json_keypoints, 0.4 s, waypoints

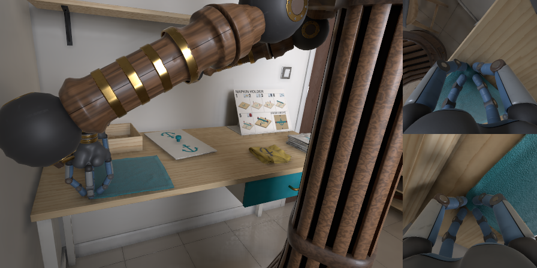R 785 147 20, -1 0 -100, -79 61 1, 25, tips 0 -22 179, 23 -1 179, 0 23 179, -23 0 179. L 602 289 20, 1 1 -100, 62 78 1, 27, tips 0 23 179, 23 0 179, 0 -24 178, -23 0 179. Base. Camera -69 766 498, 46 -83 -32, -86 -50 7
{"right": {"points": [786.2, 146.9, 139.7, 803.1, 133.0, 19.5, 767.1, 160.6, 19.8], "thumb": [0.0, -22.4, 178.8], "index": [23.1, -0.5, 178.6], "middle": [-0.2, 22.6, 178.6], "ring": [-23.5, -0.2, 178.8]}, "left": {"points": [600.7, 288.7, 140.4, 616.3, 307.7, 20.6, 587.0, 270.9, 20.2], "thumb": [0.0, 22.8, 179.0], "index": [23.3, 0.3, 178.7], "middle": [0.3, -23.8, 178.4], "ring": [-23.5, 0.2, 178.8]}, "base": [0.0, 0.0, 0.000]}

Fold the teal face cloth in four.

{"right": {"points": [782.2, 148.3, 136.2, 794.3, 138.3, 16.1, 768.5, 158.0, 16.3], "thumb": [0.0, -14.6, 178.9], "index": [16.4, 0.1, 178.5], "middle": [-0.2, 16.3, 178.6], "ring": [-16.0, -0.2, 179.0]}, "left": {"points": [602.8, 285.6, 138.6, 614.4, 299.8, 18.7, 593.0, 272.9, 18.4], "thumb": [0.0, 15.0, 179.0], "index": [15.9, 0.3, 178.7], "middle": [0.0, -17.8, 178.5], "ring": [-16.4, -0.1, 179.0]}}
